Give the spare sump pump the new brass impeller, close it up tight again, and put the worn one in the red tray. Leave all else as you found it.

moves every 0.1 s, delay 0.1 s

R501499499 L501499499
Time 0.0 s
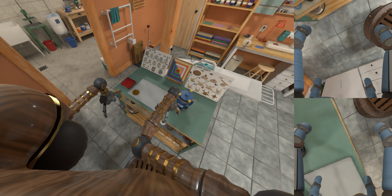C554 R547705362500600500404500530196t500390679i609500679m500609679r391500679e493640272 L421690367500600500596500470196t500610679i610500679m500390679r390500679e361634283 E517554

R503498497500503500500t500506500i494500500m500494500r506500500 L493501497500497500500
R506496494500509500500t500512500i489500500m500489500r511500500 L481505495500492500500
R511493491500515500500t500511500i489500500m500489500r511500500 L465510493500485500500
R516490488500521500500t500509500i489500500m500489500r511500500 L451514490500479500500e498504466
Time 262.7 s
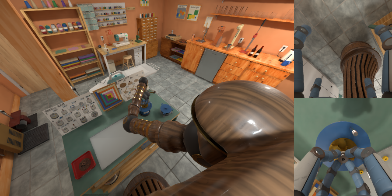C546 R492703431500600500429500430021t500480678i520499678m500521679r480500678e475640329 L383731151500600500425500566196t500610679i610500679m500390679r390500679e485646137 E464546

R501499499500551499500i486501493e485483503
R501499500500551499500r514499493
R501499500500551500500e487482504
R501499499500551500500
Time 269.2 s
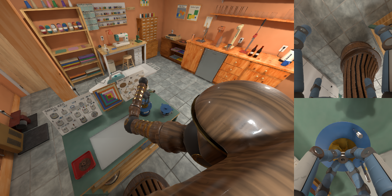C546 R492704431500600500445500417022t500479678i520500678m500521678r479500678e477642328 L383731151500600500424500566196t500610679i610500679m500390679r390500679e485646137 E464546

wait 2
R501498500500522500500t500507497i487500494m500488494r512500494
R501498500500544500500t500508496i487500493m500487493r513500493e485485502
R500498499500551500500t500508496i485501492m499486492r514499493
R500498499500551500500t500510495i482501490m499482490r516499491e484483503
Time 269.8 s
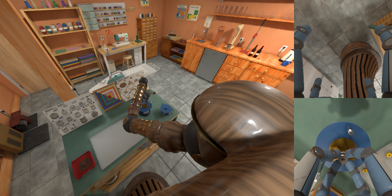C546 R492703431500600500421500439021t500480678i520500678m500521678r479501678e474639329 L383731151500600500424500566196t500610679i610500679m500390679r390500679e485646137 E464546

R501498500500551500500t500511494i480501489m498481490r518499490
R501498500500550499500e487482504
R501498500500550499500i481502489
R501498500500550500500e488481504
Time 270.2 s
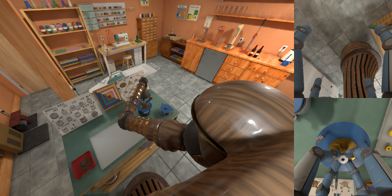C546 R492703431500600500401500512021t500480678i520500678m500520678r480500678e468631330 L383731151500600500424500566196t500610679i610500679m500390679r390500679e485646137 E464546

R501498500500550500500
R501498500500550500500
R501498500500550500500e491483504
R501498500500550500500
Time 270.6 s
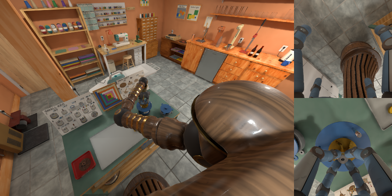C546 R491703431500600499437500577021t500480678i520500678m500520678r480500678e463625332 L383731151500600500424500566196t500610679i610500679m500390679r390500679e485646137 E464546

R501498500500550500500e492483505
R501498500500550499500
R501498499500550499500e494484505
R501498499500549500500
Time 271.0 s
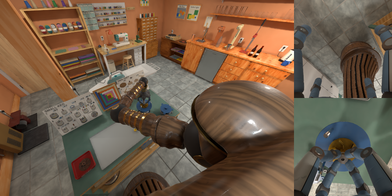C546 R491703431500600499508501600021t500480678i520500678m500520678r480500678e460617334 L383731151500600500425500566196t500610679i610500679m500390679r390500679e485646137 E464546

R501498499500548500500
R501498499500548500500e495486505
R501498499500548500500i481503489m497482489r518498490
R501498499500548500500
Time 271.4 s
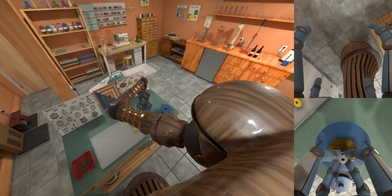C546 R491704431500600500573501568021t500480678i520499678m500520678r480500678e458611335 L383731151500600500425500566196t500610679i610500679m500390679r390500679e485646137 E464546

R501498499500548500500e497487504
R501498499500548500500t500510494i482504490m497484491r516497491
R501498499500548500500t500508495i485506492m495487493r512495493e498487505
R501498499500548499500t500509495i484508491m493485492r514493492
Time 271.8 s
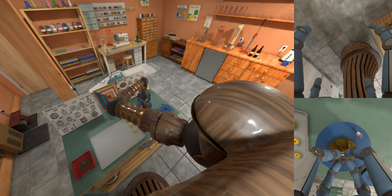C546 R492703431499600500600501501020t500480678i519497678m503520678r480503678e456606337 L383731151500600500424500566196t500610679i610500679m500390679r390500679e486646136 E464546

R501498500500549500500t500511494i482510489m491483490r516492491
R501499499500485501500t501512493i481511489m489482489r517490490e501503499
Ri483513490m487483490r518485490
R500499497500475500500t501511494m488483490r519485489
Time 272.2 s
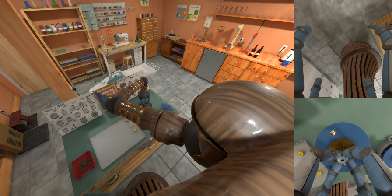C546 R492704431499600500591501458020t500480677i517496677m504519677r478506678e456603338 L383731151500600500424500566196t500610679i610500679m500390679r390500679e485646136 E464546

Rt501512494i485510491
hold
R501499499
hold
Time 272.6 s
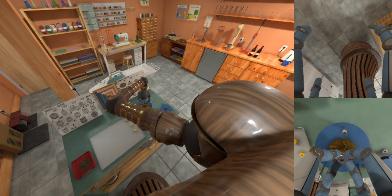C546 R492704431499600500598501478021t500479678i517499677m500519678r477501678e456604338 L383731151500600500424500566196t500610679i610500679m500390679r390500679e485646136 E464546

hold
R500499498
R501499499t500513493i486508492m492484490r521489488
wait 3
R501499499
Ri488508493m491484491r522488488
hold
hold
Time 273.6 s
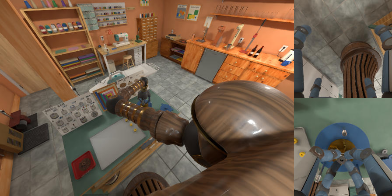C546 R492703432499600500598501479021t500479678i517501677m499520678r476501679e457604339 L383731151500600500424500566196t500610679i610500679m500390679r390500679e485646137 E464546

R500499497t500512494i489504494m496486492r521494489
R499500496t500506497i497497499m497494497r510496496
R499500496500500499500t500501499i503493502m501501500r500501500
R499499496t500500499i504496501m500502500r498500500
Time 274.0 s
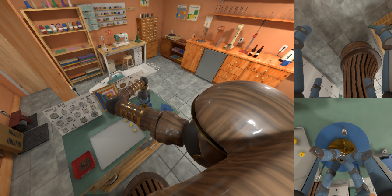C546 R492703432500600500598501478022t500478679i515508675m499519678r476501679e456604338 L383731151500600500424500566196t500610679i610500679m500390679r390500679e485646137 E464546

R499496497t500500499i504496501m500503500r497500500
R499492498t500499499i503496500m499503500r497500500
R500487499t500497499i503496500m500504500r495500500
R501483499t500496500i508496501m501506500r497500500
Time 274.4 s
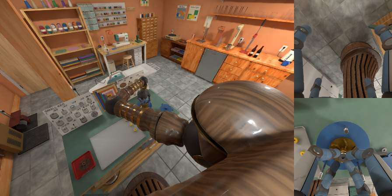C546 R491701431500600500598500478027t500476678i519504677m498522678r474501679e456604337 L383731151500600500424500566196t500610679i610500679m500390679r390500679e485646137 E464546

R502479500t500496501i508497502m501505501
R502475500r500499500e496486502
R503472500i503499501r500499500e495484501
R506473500t500497500i504499501m501504500r497499500e497486503
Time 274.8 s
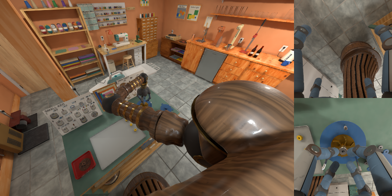C546 R492691431500600500598500478036t500472679i527501678m499528679r471500679e453600337 L383731151500600500424500566196t500610679i610500679m500390679r390500679e485646137 E464546

R514480499500498500500t500491500i510500500m501509500r492500500
R523487499500496500500t500486500i514500500m500514500r486500500
R529495500499496500500t500483500i518500500m500517500r483500500
R531499501499496500500t500483500i519500500m500519500r482500500
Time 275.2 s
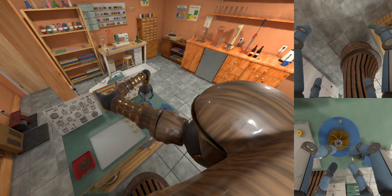C546 R499683431500600500598500482058t500461679i538500678m500538678r462500679e453595338 L383731151500600500424500566196t500610679i610500679m500390679r390500679e486646137 E464546

R530502500500495500500t500483500i519500500m500519500r481500500
R530503499500495500500t500483500i519500500m500519500r481500500e510503511
R530502499500495500500t500482500i519500500m500519500r481500500
R530501499500495500500t500482500i519500500m500519500r481500500
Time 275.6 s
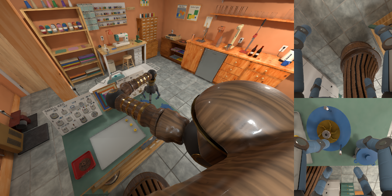C546 R511685431500600500599500489102t500439679i560500679m500560679r440500679e457597343 L383731151500600500424500566196t500610679i610500679m500390679r390500679e485646137 E464546

R530502499500495500500t500482500i518500500m500519500r481500500
R530503500500496500500t500485500i516500500m500516500r484500500
R530503500500496500500t500491500i510500500
R530503499500495500500e513504512
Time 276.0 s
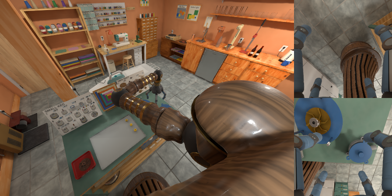C546 R524686431500600500600500497145t500417679i582500679m500582679r418500679e462600348 L383731151500600500424500566196t500610679i610500679m500390679r390500679e485646137 E464546

R529503499500495500500e513503512
R529504499500495500500e514505511
R527508499500496500500e514507510
R524513499500497500500
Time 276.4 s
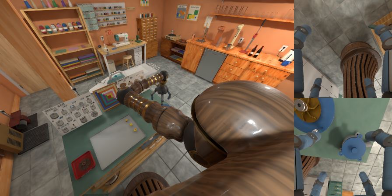C546 R537688431500600500600500505150t500415679i584500679m500584679r416500679e468601353 L383731151500600500424500566196t500610679i610500679m500390679r390500679e485646137 E464546

R520518499500498500500
R517522499501498500500
R515524499501498500500
R514525499500498500500
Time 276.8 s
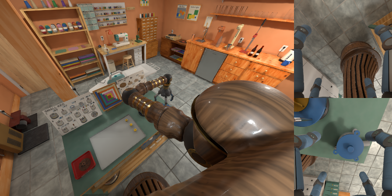C546 R545696431500600500600500508150t500415679i584500679m500585679r415500679e474606356 L383730151500600500424500566196t500610679i610500679m500390679r390500679e485646137 E464546

R513525499500497500500e513512503
R514524499e512511503
R512522499501498500500e511511502
R512520499
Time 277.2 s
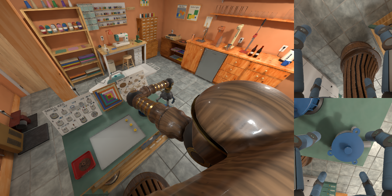C546 R551707431500600499599500511150t500415679i584500679m500585679r415500679e480612358 L383731151500600500424500566196t500610679i610500679m500390679r390500679e485646137 E464546

R510517499501498500500
R509515499
R507512499
R505510499500499500500
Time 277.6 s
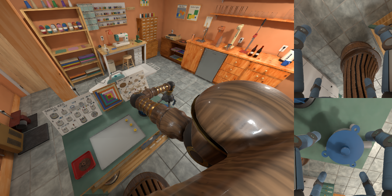C546 R555715431500600500599500514150t500415679i584500679m500585679r415500679e485617359 L383731151500600500424500566196t500610679i610500679m500390679r390500679e485646137 E464546

R504507499
R503504499
R502502499
hold
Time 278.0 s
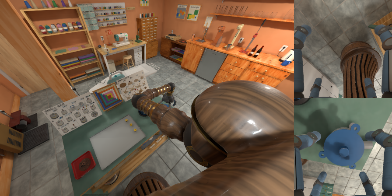C546 R556718431500600499599500515150t500415679i584500679m500585679r415500679e487619359 L383731151500600500424500566196t500610679i610500679m500390679r390500679e485646137 E464546

R501499499
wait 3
R500500499
hold
R500500498
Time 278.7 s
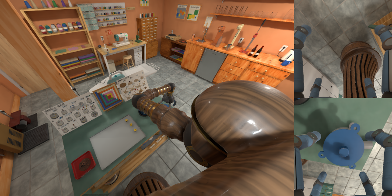C546 R556719431500600500599500515150t500415679i584500679m500585679r415500679e488619359 L383731151500600500424500566196t500610679i610500679m500390679r390500679e485646137 E464546

hold
R500499499
hold
R500504500
R500512500
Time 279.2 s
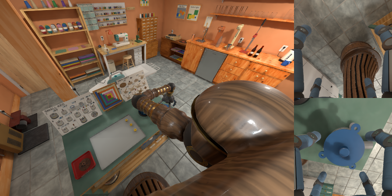C546 R556719431500600500599500515150t500415679i584500679m500585679r415500679e487619359 L383731151500600500424500566196t500610679i610500679m500390679r390500679e485646137 E464546

R501521500e507507500
R501528502e510509499
R500530501e512512499
R500529500e512513498
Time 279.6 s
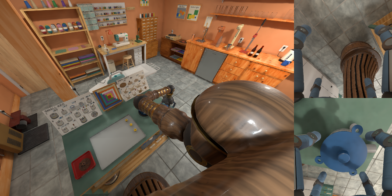C546 R556727431500600499599500515150t500415679i584500679m500585679r415500679e491622359 L383731151500600500424500566196t500610679i610500679m500390679r390500679e485646137 E464546

R500524499e510511498
R500517499
R501509499
R500503499
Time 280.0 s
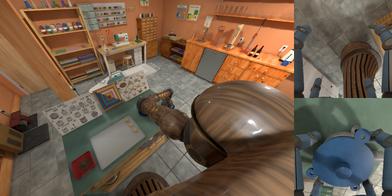C546 R556739431500600499599500515150t500415679i584500679m500585679r415500679e496627358 L383731151500600500424500566196t500610679i610500679m500390679r390500679e485646137 E464546

hold
hold
Rt500509500i494500500m500494500r505500500
Rt500515500i489500500m500489500r511500500
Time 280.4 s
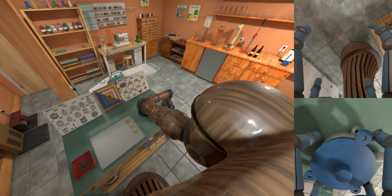C546 R556740431500600500599500515149t500416679i584500679m500584679r416500679e496628358 L383731151500600500424500566196t500610679i610500679m500390679r390500679e485646137 E464546

Ri488500500m500488500r512500500
Rt500506500i488500500m500488500r512500500
Rt500490500i495500500m500499500r505500500
Rt500492500i499500500m500499500r501500500
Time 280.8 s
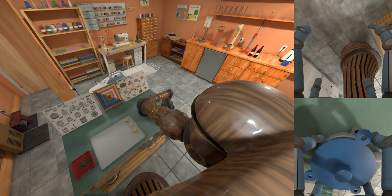C546 R556740431500600500599500515127t500428679i573500679m500574679r427500679e496628358 L383731151500600500424500566196t500610679i610500679m500390679r390500679e485646137 E464546

Rt500502500i487500499m500487499r513500499
Rt500516499i475500497m500474497r525500497
Rt500521498i466500494m500466494r533500494
Rr532502494
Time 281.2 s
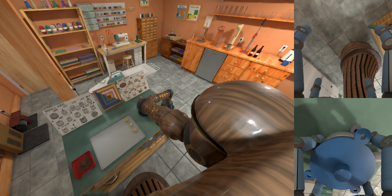C546 R556740431500600500599500515124t500427679i572499679m500571679r429498679e496628358 L383731151500600500424500566196t500610679i610500679m500390679r390500679e485646137 E464546

hold
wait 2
R500488499
R500477499
R497463500
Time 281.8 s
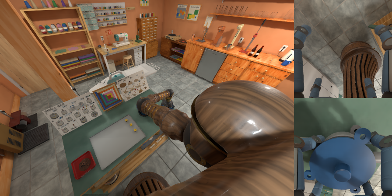C546 R556737431500600500599500515124t500427679i572498679m500571679r429498679e495627357 L382730151500600500424500566196t500610679i610500679m500390679r390500679e485646136 E464546

R494451500e479478502
R489446499e476475502
R486447499e476476499
R485449499e478477499
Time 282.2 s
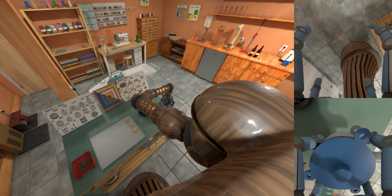C546 R552718431499600500599501515124t500427679i572498679m500571679r429498679e486619358 L383730151500600500424500566196t500610679i610500679m500390679r390500679e485646136 E464546

R485450500e479476498
R485450499e480476498
R483450499e481475498
R476455499e479477494
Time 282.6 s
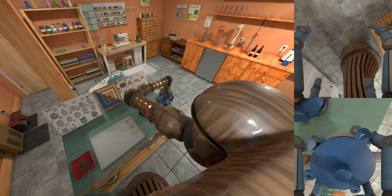C546 R546697431500600500599500515124t500427679i572498679m500571679r429498679e477609356 L383730151500600500424500566196t500610679i610500679m500390679r390500679e485646136 E464546

R469462500i468503494m500470494r532503494e478480490
R460475499e477486485
R453486499e476490481
R450494499e478494480
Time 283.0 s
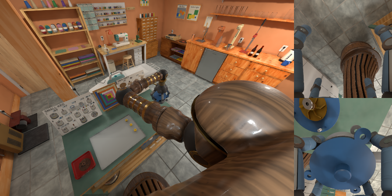C546 R530684431500600500599500515124t500428679i572499679m500571679r429498679e467601352 L383731151500600500424500566196t500610679i610500679m500390679r390500679e485646137 E464546

R451497499500500500500e480496480
R452498499e481495480
R452498498e483494482
R454498498e486495485
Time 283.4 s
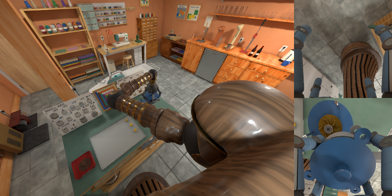C546 R509684431500600500599500514124t500428679i572499679m500571679r429498679e458599343 L383731151500600500425500566196t500610679i610500679m500390679r390500679e485646136 E464546

R460499499e489497487
R471500499e493499491
R481500499e496499495
R493500500e499499499
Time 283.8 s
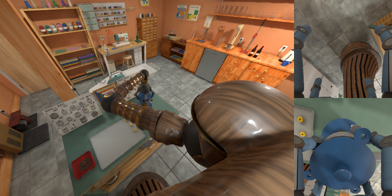C546 R493684431500600500599500514124t500428679i572498679m500571679r429498679e453598337 L383731151500600500424500566196t500610679i610500679m500390679r390500679e486646137 E464546

R499498500e500499501
Re500499501
hold
R501498499
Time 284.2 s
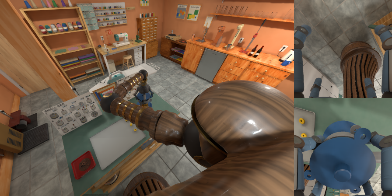C546 R491685431500600500599500515124t500428679i572499679m500571679r429498679e452598336 L383730151500600500425500566196t500610679i610500679m500390679r390500679e485646136 E464546

R502503499
R503508499
R503509499
R502508499
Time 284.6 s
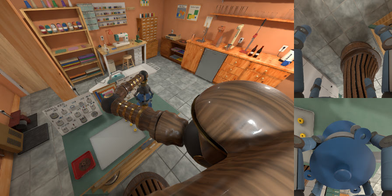C546 R492687431500600500599500515124t500428679i572499679m500571679r429498679e453599336 L383731151500600500424500566196t500610679i610500679m500390679r390500679e486646137 E464546

R501511499
R501515499
R501519499e505509501
R501522499e506509503
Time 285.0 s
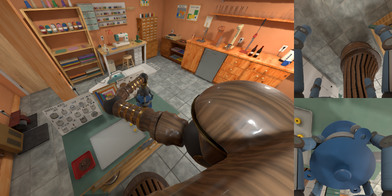C546 R492694431500600500599500515124t500428679i572499679m500571679r429498679e454602336 L383731151500600500424500566196t500610679i610500679m500390679r390500679e486646137 E464546

R501519499i467504493r531504493e505509502
R501514499e504508501
R501510499e503506500
R501509499e503505501
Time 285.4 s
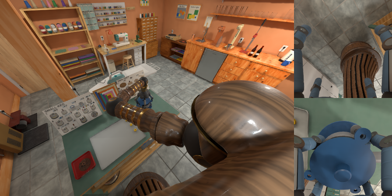C546 R492703431500600499599500514124t500428679i572499679m500571679r429499679e456607336 L383731151500600500424500566196t500610679i610500679m500390679r390500679e485646136 E464546

R501509499e504506502
R501509499e504506502
R501505499e502503501
Re501501501
